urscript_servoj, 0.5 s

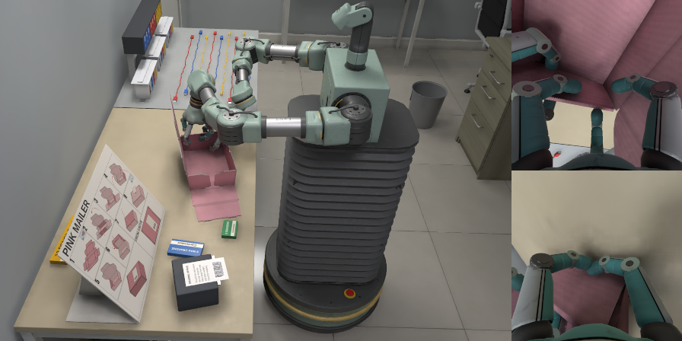R joints 83 27 -103 119 -163 92 101, 507 -58 3, 52 11 -85, -78 48 -41, 12, tips 0 -15 129, -4 -5 128, -19 10 132. L joints 86 5 -86 76 -144 113 104, 571 -15 60, 18 8 -98, 31 94 13, 44, tips 0 32 132, 27 -16 132, -23 -13 122. Torso joints 285. Base. Camera 339 1412 1105, 0 -77 -64, -100 -2 3
servoj([1.4513, 0.4710, -1.7965, 2.0848, -2.8516, 1.6026, 1.7618]) # right
rq_move(233) # right
set_thumb([0.000, -0.015, 0.129]) # right
set_index([-0.004, -0.005, 0.128]) # right
set_middle([-0.019, 0.010, 0.132]) # right
servoj([1.4973, 0.0880, -1.5096, 1.3208, -2.5048, 1.9791, 1.8161]) # left
rq_move(176) # left
set_thumb([0.000, 0.032, 0.132]) # left
set_index([0.027, -0.016, 0.132]) # left
set_middle([-0.023, -0.013, 0.122]) # left
set_torso([0.285])
set_base([0.000, 0.000, 0.0000])

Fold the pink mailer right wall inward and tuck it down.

servoj([1.4506, 0.4704, -1.7966, 2.0804, -2.8517, 1.5998, 1.7599]) # right
rq_move(255) # right
set_thumb([0.000, -0.017, 0.130]) # right
set_index([-0.006, -0.001, 0.127]) # right
set_middle([-0.013, 0.008, 0.129]) # right
servoj([1.4638, 0.0742, -1.5415, 1.2899, -2.4979, 1.9807, 1.8003]) # left
rq_move(157) # left
set_thumb([0.000, 0.031, 0.132]) # left
set_index([0.028, -0.016, 0.132]) # left
set_middle([-0.024, -0.033, 0.138]) # left
set_torso([0.284])
